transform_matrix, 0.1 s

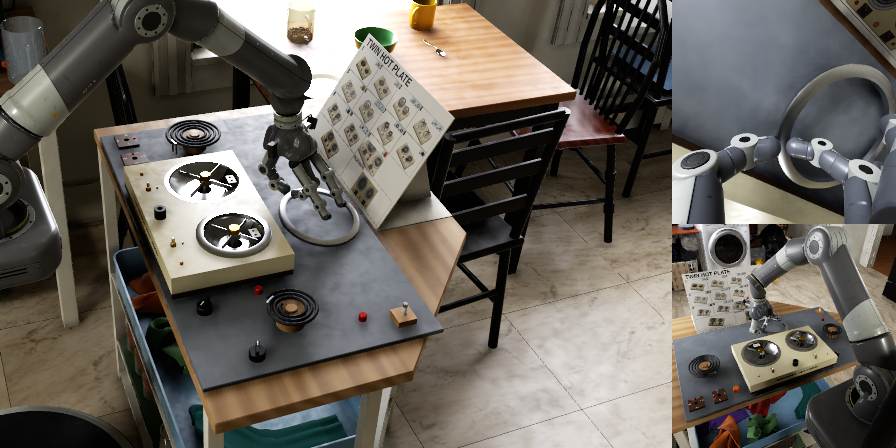R 682 61 912, 5 -9 -99, 48 -87 10, 5, tips 0 -16 157, 30 112 166, 0 13 161, -30 115 165. Base. Camera -41 -1405 2050, 40 70 -59, 89 -45 8
matrix: 0.875 0.482 0.049 0.682 0.484 -0.870 -0.089 0.061 0.000 0.102 -0.995 0.912; gripper: 0.005; thumb: 0.000 -0.016 0.157; index: 0.030 0.112 0.166; middle: 0.000 0.013 0.161; ring: -0.030 0.115 0.165
base: 0.000 0.000 0.000

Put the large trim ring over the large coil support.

matrix: 0.875 0.482 0.049 0.671 0.484 -0.870 -0.090 0.069 0.000 0.102 -0.995 0.942; gripper: 0.000; thumb: 0.000 -0.008 0.153; index: 0.030 0.111 0.167; middle: 0.000 -0.002 0.153; ring: -0.030 0.113 0.166
